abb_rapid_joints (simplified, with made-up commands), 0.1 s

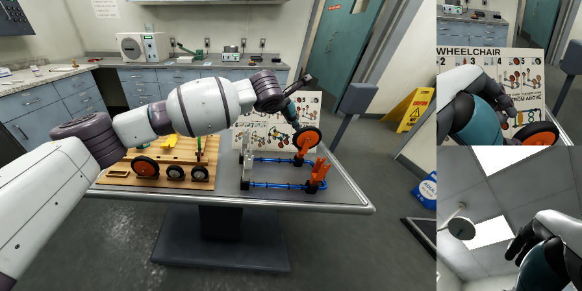R joints 50 26 45 94 141 -72 -54, 599 -557 309, 57 81 13, 0 -16 99, 50, tips 22 23 153, 30 93 155, 6 93 155. L joints 117 17 -77 94 48 -58 95, 825 -254 222, 4 -63 -77, -100 1 -6, 34, tips 22 -31 154, 34 -85 155, 9 -85 154. Torso joints 292. Base. Head 3 36. Camera 262 5 512, 81 4 -59, 5 -100 0
T_ROB_R: MoveAbsJ [49.5,26.4,45.3,94.4,140.8,-71.7,-54.4], v10, fine, tool0;
T_ROB_R: g_MoveTo 50.4;
T_ROB_R: Set_thumb [21.5,22.7,153.3];
T_ROB_R: Set_index [29.7,93.4,154.7];
T_ROB_R: Set_middle [5.9,93.4,154.5];
T_ROB_L: MoveAbsJ [117.4,16.8,-77.2,94.2,47.7,-57.9,94.7], v10, fine, tool0;
T_ROB_L: g_MoveTo 33.8;
T_ROB_L: Set_thumb [21.5,-31.0,153.5];
T_ROB_L: Set_index [33.5,-85.2,155.1];
T_ROB_L: Set_middle [8.9,-85.3,154.4];
Set_torso [291.7];
Set_base [0.0,0.0,0.0];
Set_head [3.1,36.0];

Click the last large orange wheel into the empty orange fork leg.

T_ROB_R: g_MoveTo 51.0;
T_ROB_R: Set_index [29.7,93.7,154.7];
T_ROB_R: Set_middle [5.9,93.6,154.5];
T_ROB_L: MoveAbsJ [117.2,23.2,-76.3,99.7,50.2,-58.1,93.5], v400, fine, tool0;
T_ROB_L: Set_thumb [21.5,-31.2,153.7];
T_ROB_L: Set_index [33.5,-85.3,155.1];
T_ROB_L: Set_middle [9.0,-85.7,154.8];
Set_base [0.0,-0.1,0.0];
Set_head [2.9,36.1];
